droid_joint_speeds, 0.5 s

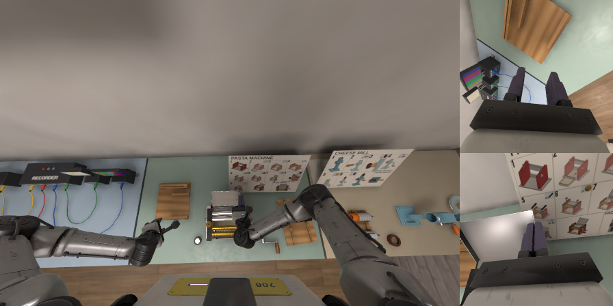R joints 38 16 -129 100 -36 -103 -55, 278 -55 1084, 93 4 -37, 4 -100 -2, 1. L joints 40 63 -127 130 -12 -76 -144, 159 324 1104, 36 17 -92, -89 -25 -39, 40. Torso joints 753. Base. Head 0 69. Camera 216 0 1876, 36 0 -93, 0 -100 0

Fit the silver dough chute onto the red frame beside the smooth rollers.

[-0.03, 0.02, 0.03, -0.01, -0.02, 0.03, -0.02, 1.00, 0.00, 0.00, 0.00, 0.00, 0.00, 0.00, 0.00, 0.58, -0.001, 0.000, 0.000, 0.000, 0.00, 0.00]
